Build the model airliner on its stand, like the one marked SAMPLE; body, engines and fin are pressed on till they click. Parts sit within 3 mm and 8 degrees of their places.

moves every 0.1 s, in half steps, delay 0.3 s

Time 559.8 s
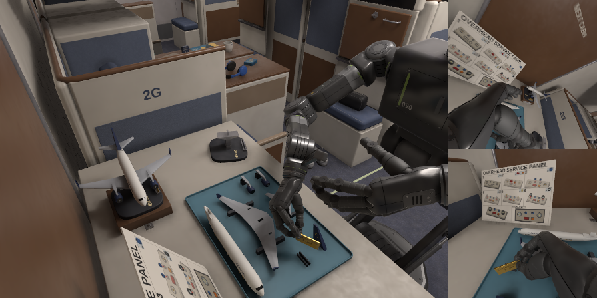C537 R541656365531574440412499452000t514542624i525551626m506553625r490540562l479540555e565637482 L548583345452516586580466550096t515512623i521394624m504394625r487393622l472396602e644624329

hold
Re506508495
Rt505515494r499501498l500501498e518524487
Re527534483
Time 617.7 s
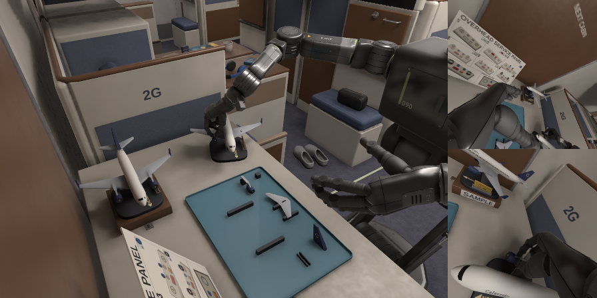C537 R487648468497600505400497506000t520544623i522560624m506540564r489548617l480538554e558588530 L548583345452517586580466550096t515512623i521394624m504394625r487393622l472396602e644624330

R501502502
R503506501
R503506501
R503506501
R503508501
R502508499
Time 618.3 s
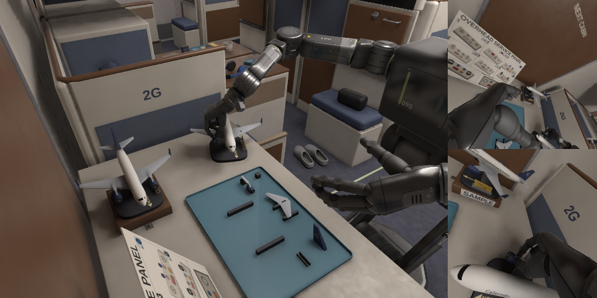C537 R487649469498600505400497506000t520544623i522560624m506540564r489548617l480538554e558589530 L548583345452517586580466550096t515512623i521394624m504394625r487393622l472396602e644624330

R500506500
R500504500
R503502501
hold
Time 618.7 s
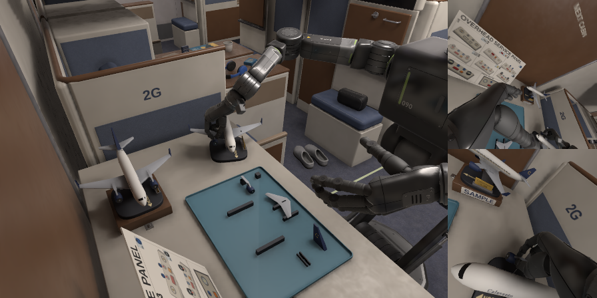C537 R488651469497600505400497506000t520544623i522560624m506540564r489548617l480538554e558589530 L548583345452517586580466550096t515512623i521394624m504394625r487393622l472396602e644624330

R503498501
hold
R501498502497494499500
R501496502495484498500
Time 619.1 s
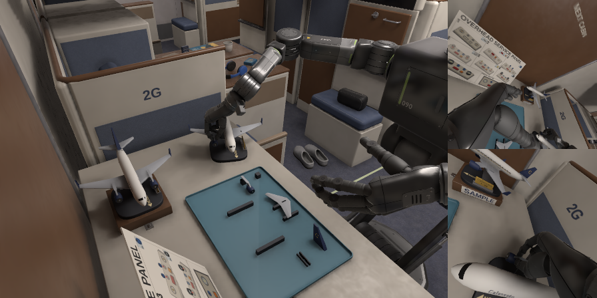C537 R487652469497600505400497505000t520544623i522560624m506540564r489548617l480538554e558590530 L548583345452517586580466550096t515512623i521394624m504394625r487393622l472396602e644624330

R501496502494476496500
R499496503491474495500
R499496503491474495500
R499498503491474495500t502495501
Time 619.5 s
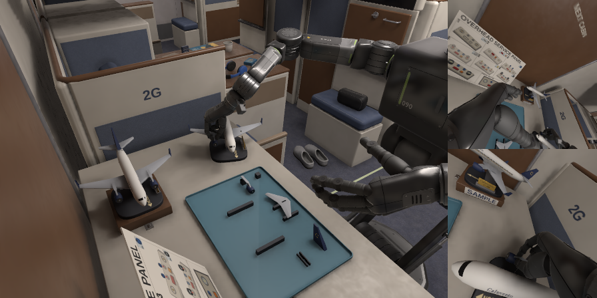C537 R487652469498600504400498500000t520544623i522560624m506540564r489548617l480538554e559590531 L548583345452517586580466550096t515512623i521394624m504394625r487393622l472396602e644624330

R499502503489480496500t502491502r499503501
R499506503490490498500t501490502r499505503
R502512504491496500500r498508504
R503516503491498500500t499500500i499493497r499508505
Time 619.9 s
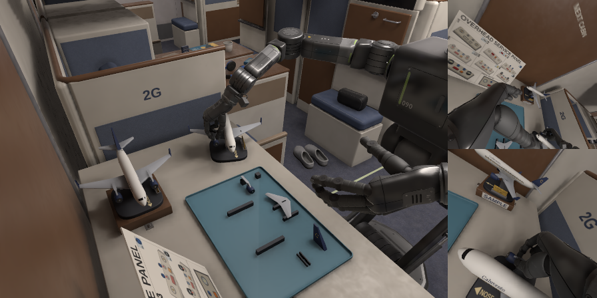C537 R487652469501600498402501481000t522543624i522559624m506540564r489546615l480538554e561591535 L548582345452517586580466550096t515512623i521394624m504394625r487393622l472396602e644624330

R506516504493500499500t499505499i499493497r499508505
Ri499492496r499508505
Rt500505499
Rt500506498i499492496r500508505
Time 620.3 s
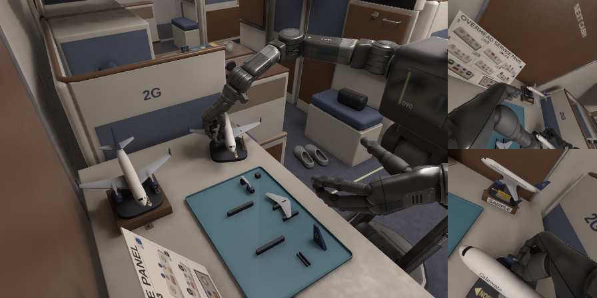C537 R486652468502600491403499476000t522534626i522554622m506540564r489544613l480538554e562592538 L548582345452516586580466550096t515512623i521394624m504394625r487393622l472396602e644624330

R506514504t500509497i499492496r500508505
R501498502500500500500t500511496 L501498502
Rt502513496i499491496r499508505
Rt502514496r498508505
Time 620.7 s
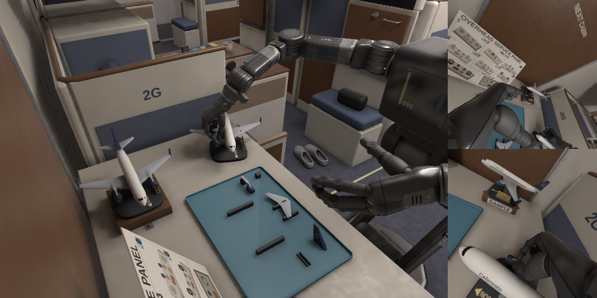C537 R486652468502599490403499476000t522537625i521554622m506540564r489544612l480538554e562593538 L548583345452516586580466550096t515512623i521394624m504394625r487393622l472396602e644624330

Rt502514496
hold
Rt504492499i500504500r500501502 L503498501
Rt507496498i499504500r501499502
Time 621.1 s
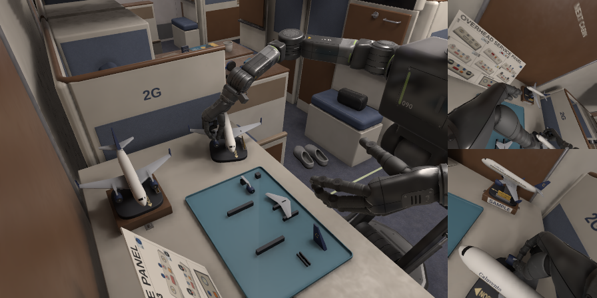C537 R486652469502600491403499475000t522540624i521554622m506540564r489545612l480538554e562593538 L548583345452517586580466550096t515512623i521394624m504394625r487393622l472396602e644624330

Rt509496497i499504500r501499501
Rt502493500i499504500r500501502
Rt497495501i500505500r499503503
Rt495497502i501505500r499506504
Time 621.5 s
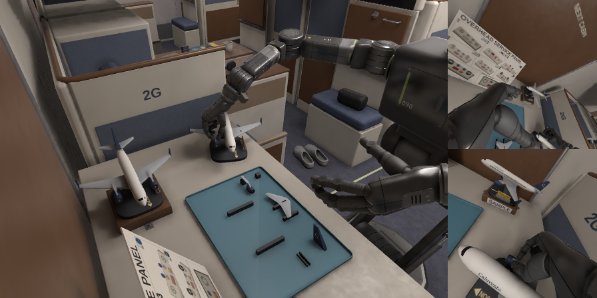C537 R486652469502600491403499476000t527536623i520558622m506540564r489544613l480538554e562592538 L548583345452517586580466550096t515512623i521394624m504394625r487393622l472396602e644624330

Rr498508505
hold
Rr498508505
Rt499500500
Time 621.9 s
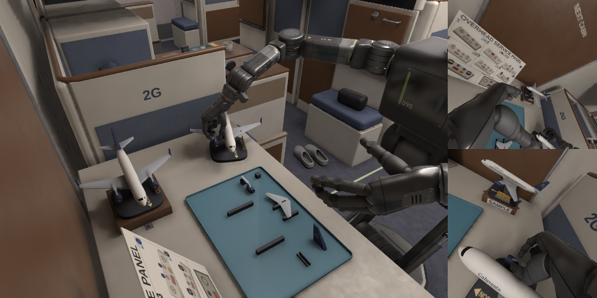C537 R486652469501600490403499476006t526531624i521563622m506540564r489544614l480538554e562592538 L548583345452517586580466550096t515512623i521394624m504394625r487393622l472396602e644624330

Rr499508504
hold
Rr500508504
R502496499
R502472495
R509448481501498502500r500507504
R528440454509494505500t499500500i500499501r500500501
R545446429517490508500t499499500i500496500r500496499
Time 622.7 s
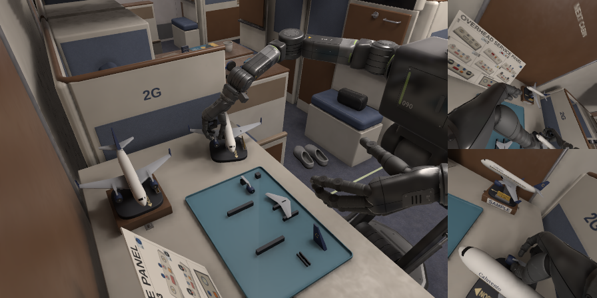C537 R486652469502600491403499476006t524532624i521564622m506540564r489547615l480538554e562592538 L548583345452517586580466550096t515512623i521394624m504394625r487393622l472396602e644624330

R551456415519488509500t498499500i500496500r500495498
R554468412521488508500i500496500
R555482409521488508500
R555498409521488508500i500499501e479474420
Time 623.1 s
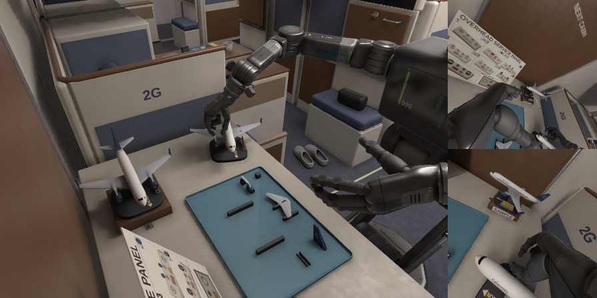C537 R491641460499600496404498472005t524532624i521563623m506540564r489551618l480538554e560588534 L548583345452517586580466550096t515512623i521394624m504394625r487393622l472396602e644624330

R551520415519488507500i500500501e481486421
R547540424517488508500i500501501
R540566438516490506500i500502501
R530564451513492505500i500502501
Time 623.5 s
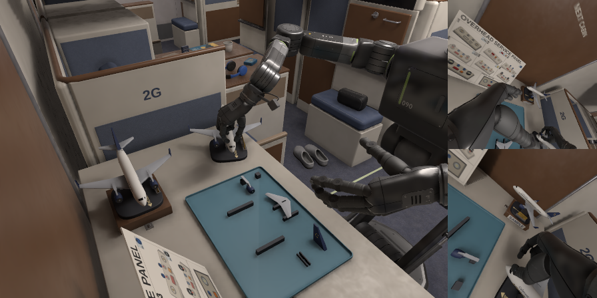C537 R502638441493599512407497463004t522531624i521559623m506540564r489548617l480538554e555583519 L548583345452517586580466550096t515512623i521394624m504394625r487393622l472396602e644624330

R524558465508496503500i500502501
R518540476503496503500
R510520489503498501500
hold
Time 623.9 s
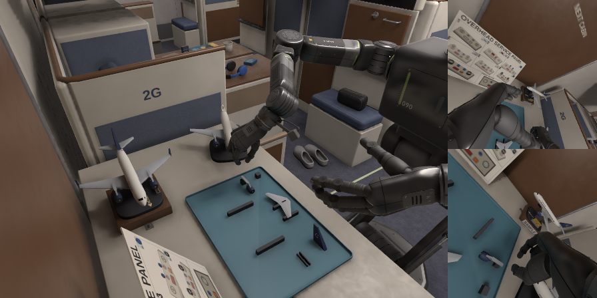C537 R510649427487596523410498456005t522531624i521561625m506540564r489548617l480538554e553585504 L548583345452516586580466550096t515512623i521394624m504394625r487393622l472396602e644624330

hold
hold
hold
hold
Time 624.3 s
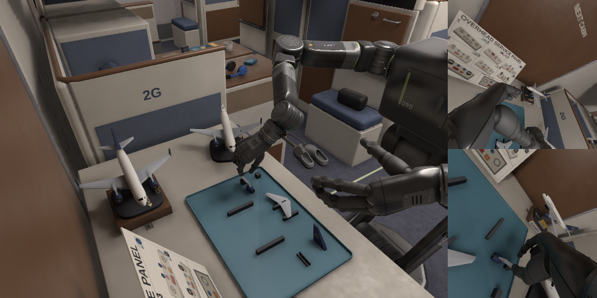C537 R512655424485596525411498455005t522531624i521562625m506540564r489548617l480538554e552588499 L548583345452516586580466550096t515512623i521394624m504394625r487393622l472396602e644624330

R500498504
hold
hold
hold
R508516490500498500500
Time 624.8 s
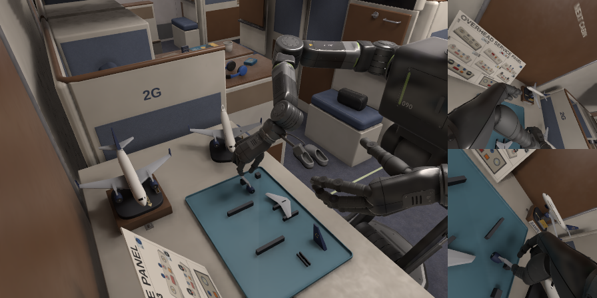C537 R512655424486596525411498455005t522531624i521562625m506540564r489548617l480538554e552588500 L548583345452516586580466550096t515512623i521394624m504394625r487393622l472396602e644624330

R513532481
R512538483500498500500
R506530493
R504524498
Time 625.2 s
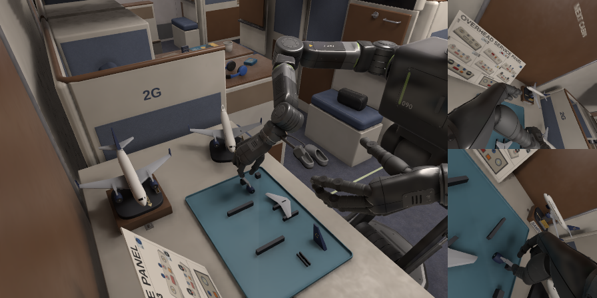C537 R513658423486596525411499454005t522531624i521562625m506540564r489548617l480538554e552589499 L548583345452516586580466550096t515512623i521394624m504394625r487393622l472396602e644624330

R503518501500500500500
R501510502
hold
hold
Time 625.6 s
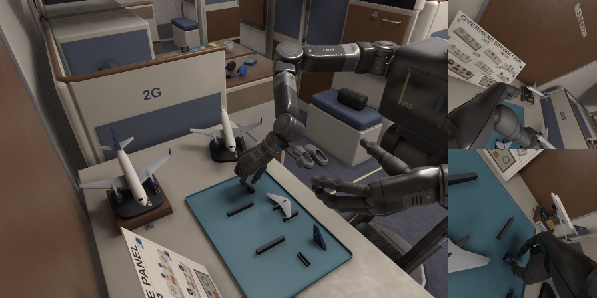C537 R514664420485596525411499454005t522531624i521562625m506540564r489548617l480538554e552593496 L548583345452516586580466550096t515512623i521394624m504394625r487393622l472396602e644624330

hold
Rt500509500i500491497
hold
Rt500508500i500491497
Ri500493497
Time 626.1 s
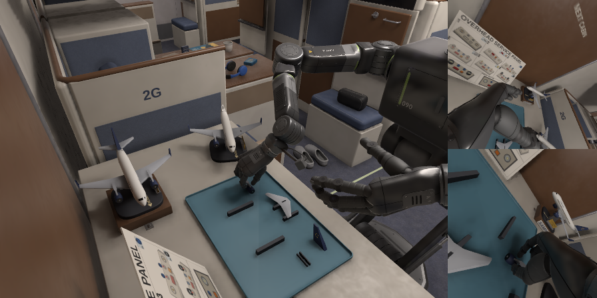C537 R514665420485596525412499453005t522531624i521562625m506540564r489548617l480538554e552593495 L548583345452516586580466550096t515512623i521394624m504394625r487393622l472396602e644624330

Rt499507498i500493497
Rt499509497i499493497
R502500504t500512496
Rt502512496
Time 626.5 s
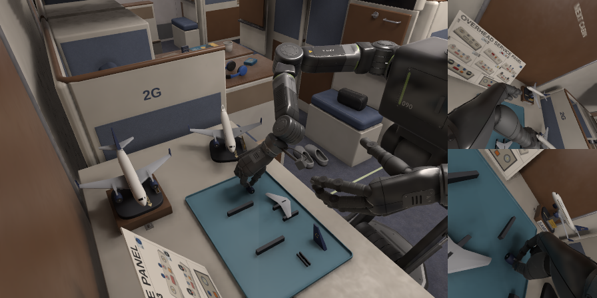C537 R514665420485596525412499453000t522537625i521554623m506540564r489548617l480538554e552593495 L548583345452516586580466550096t515512623i521394624m504394625r487393622l472396602e644624330

Rt502513495
Rt502514495i500493498
hold
hold
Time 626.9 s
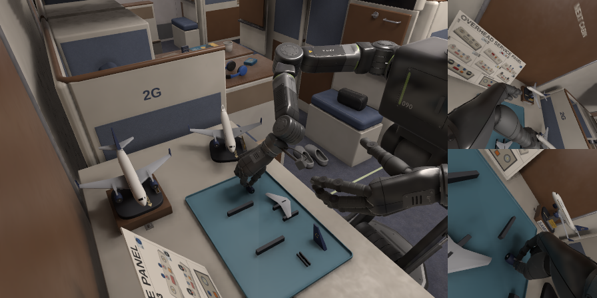C537 R514665421485596525412499453000t521539625i521554623m506540564r489548617l480538554e552593495 L548583345452516586580466550096t515512623i521394624m504394625r487393622l472396602e644624330

R501488502
R501476502
R501460506
R500452511
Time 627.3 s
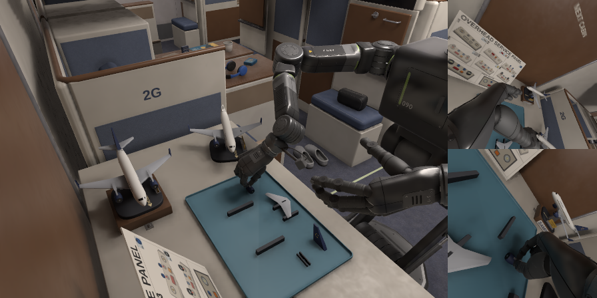C537 R514665421485596525412499453000t522541624i522555624m506540564r489548617l480538554e552593496 L548583345452516586580466550096t515512623i521394624m504394625r487393622l472396602e644624330

R500450520
R502460523
R499476518
hold
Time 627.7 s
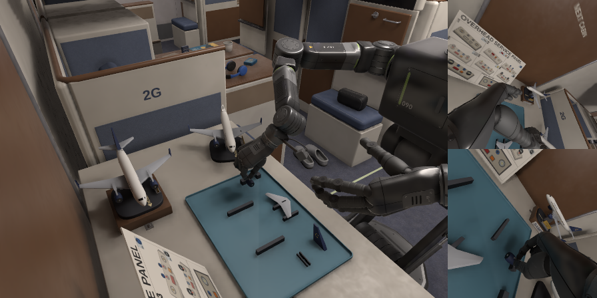C537 R514657422485596525412499453000t522541624i522555624m506540564r489548617l480538554e552590498 L548583345452516586580466550096t515512623i521394624m504394625r487393622l472396602e644624330

hold
hold
R501478517498502501500
R501456532496506500500
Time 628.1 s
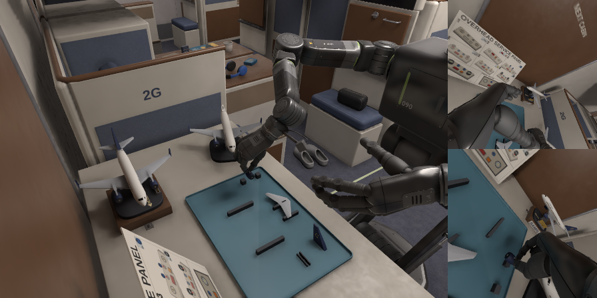C537 R514653425485596525412499453000t522541624i522555624m506540564r489548617l480538554e552587501 L548583345452516586580466550096t515512623i521394624m504394625r487393622l472396602e644624330

R501438546495508498500
R501432555495510498500
R500444568492514497500
R500462581490516498500
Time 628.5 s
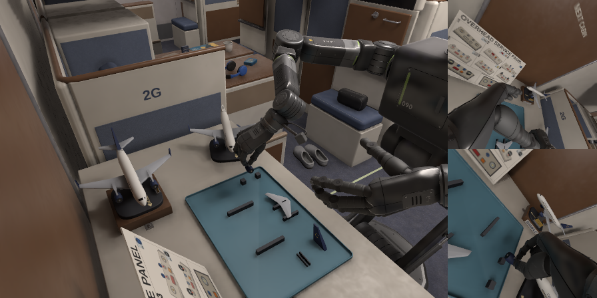C537 R514647429486596524410498456000t522541624i522555624m506540564r489548617l480538554e553585505 L548583345452516586580466550096t515512623i521394624m504394625r487393622l472396602e644624330

R500492588489518496500
R499518590489518496500
R500528592489518496500
R500526592490518498500
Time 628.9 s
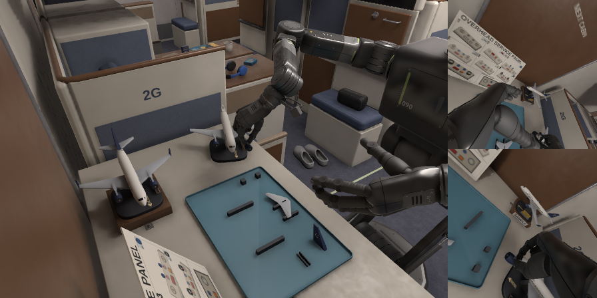C537 R514637444490598518406497466000t522541624i522556624m506540564r489548617l480538554e556580519 L548583345452516586580466550096t515512623i521394624m504394625r487393622l472396602e644624330

R501514590490518498500
R502504582490516498500e540508568
R501496565492512497500
R500492548495510498500
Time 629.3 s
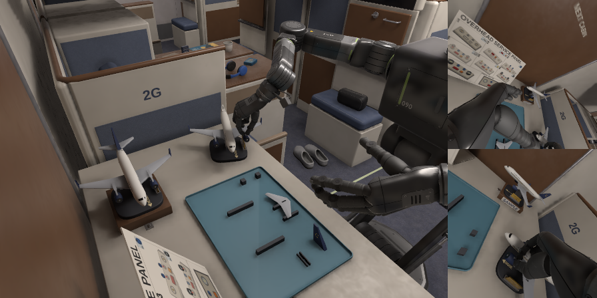C537 R514643463494599512402497479000t522541624i522556624m506540564r489548617l480538554e562585537 L548583345452517586580466550096t515512623i521394624m504394625r487393622l472396602e644624330

R501492526
hold
hold
hold
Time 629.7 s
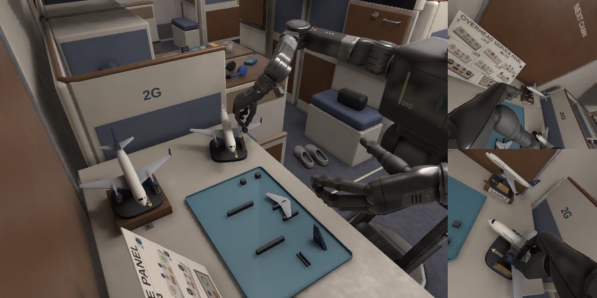C537 R514642476497600506401497488000t522541624i522556624m506540564r489548617l480538554e570587549 L548583345452517586580466550096t515512623i521394624m504394625r487393622l472396602e644624330

R503498501
hold
R499504494
R495516478
R493524475501500502500
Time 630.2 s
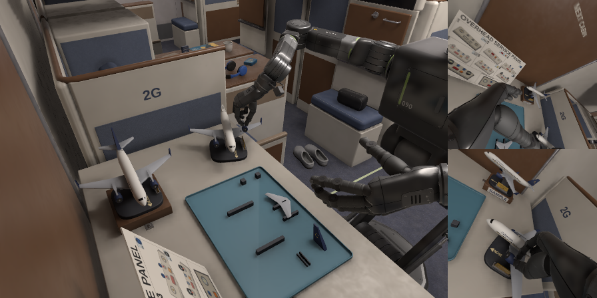C537 R514642476497600507401497488000t522541624i522556624m506540564r489548617l480538554e570587550 L548583345452517586580466550096t515512623i521394624m504394625r487393622l472396602e644624330

R496522482
R499514494
hold
hold
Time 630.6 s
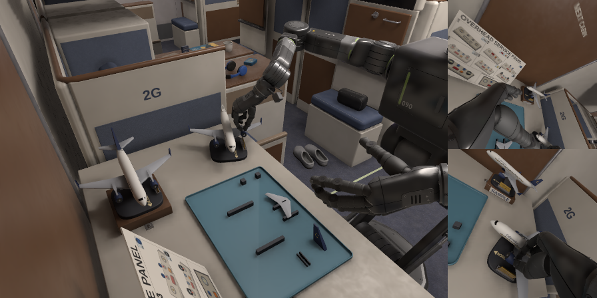C537 R512646472496600507401497488000t522541624i522556624m506540564r489548617l480538554e568587546 L548583345452517586580466550096t515512623i521394624m504394625r487393622l472396602e644624330

hold
hold
hold
hold
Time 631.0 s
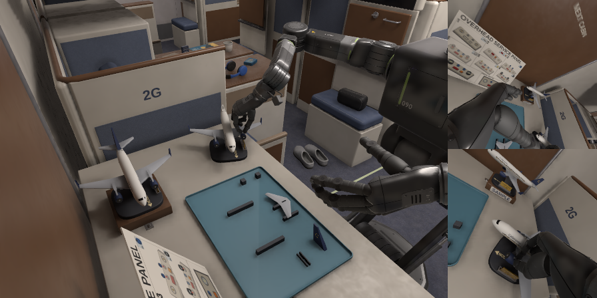C537 R512647472496600507401497488000t522541624i522556624m506540564r489548617l480538554e567588546 L548583345452517586580466550096t515512623i521394624m504394625r487393622l472396602e644624330

R504496498
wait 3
R502500499
R501504502
R501508502
R501508502
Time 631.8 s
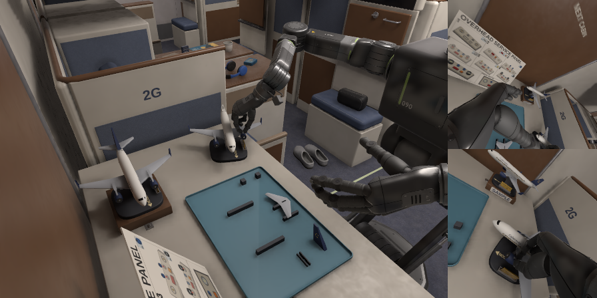C537 R512647472496600507401497488000t522541624i522556624m506540564r489548617l480538554e567588545 L548583345452517586580466550096t515512623i521394624m504394625r487393622l472396602e644624330

R502508499
R503506501
R503506501
R503506501
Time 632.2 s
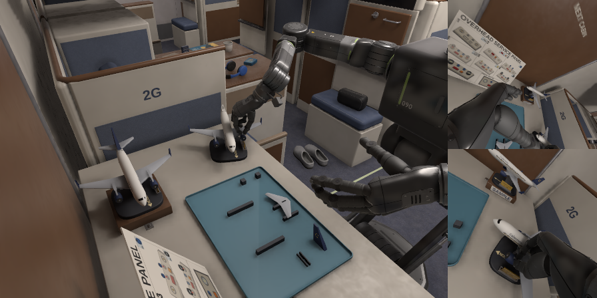C537 R512649472496600507401497488000t522541624i522556624m506540564r489548617l480538554e567589545 L548583345452517586580466550096t515512623i521394624m504394625r487393622l472396602e644624330

R502506499
hold
hold
hold
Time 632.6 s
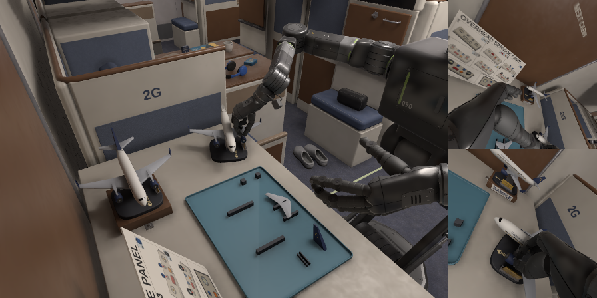C537 R512651472496600507401497488000t522541624i522556624m506540564r489548617l480538554e567589545 L548583345452517586580466550096t515512623i521394624m504394625r487393622l472396602e644624330

R501498502488500497500
R502498504479498497500
R502504505479498498500
R503510503486500498500
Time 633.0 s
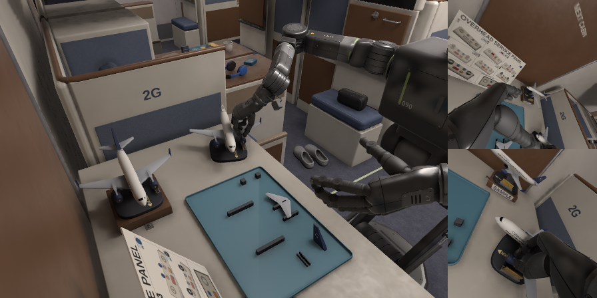C537 R512651472496600507401497488000t522541624i522556624m506540564r489548617l480538554e566589545 L548583345452517586580466550096t515512623i521394624m504394625r487393622l472396602e644624330

R503514501490500498500t500499500i499491496
R503518501492500497500t499498500r499501502
Rt500499500
R508514503497500497500t501502499i499491496
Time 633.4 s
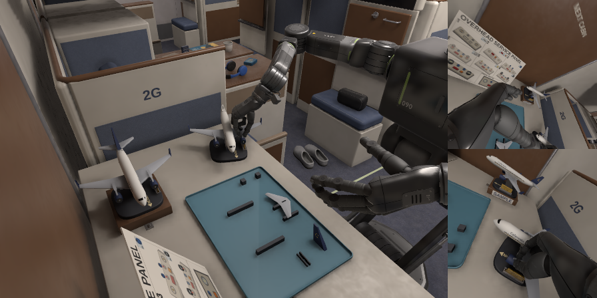C537 R512652472497600494401497487000t522541624i522555624m506540564r489547615l480538554e570591550 L548583345452517586580466550096t515512623i521394624m504394625r487393622l472396602e644624330

R508514503t501506499
Rt502508498i499491496
Rt503493500i500505502r500500501
Rt506495498i501509503r500499500
